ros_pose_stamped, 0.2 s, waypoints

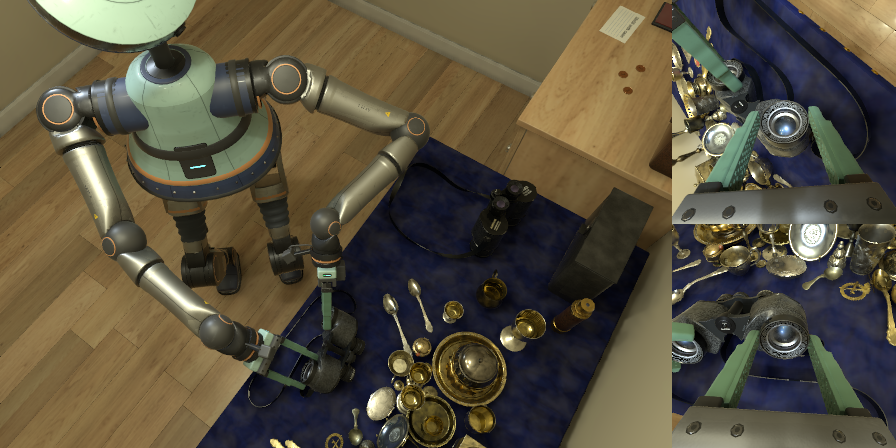R 608 169 57, 33 68 -66, 80 -57 -19, 56. L 496 234 61, 63 -13 -76, -76 5 -64, 56. Camera 830 223 1205, -44 6 -90, 17 98 -2
right_pose: {position: {x: 0.6075, y: 0.1690, z: 0.0565}, orientation: {x: -0.827, y: -0.384, z: -0.318, w: 0.261}}
right_gripper: {position: 0.0564}
left_pose: {position: {x: 0.4960, y: 0.2337, z: 0.0607}, orientation: {x: -0.629, y: 0.698, z: -0.278, w: 0.202}}
left_gripper: {position: 0.0563}

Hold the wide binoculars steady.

right_pose: {position: {x: 0.6062, y: 0.1703, z: 0.0555}, orientation: {x: -0.827, y: -0.384, z: -0.318, w: 0.261}}
right_gripper: {position: 0.0467}
left_pose: {position: {x: 0.4955, y: 0.2344, z: 0.0639}, orientation: {x: -0.620, y: 0.710, z: -0.269, w: 0.197}}
left_gripper: {position: 0.0463}
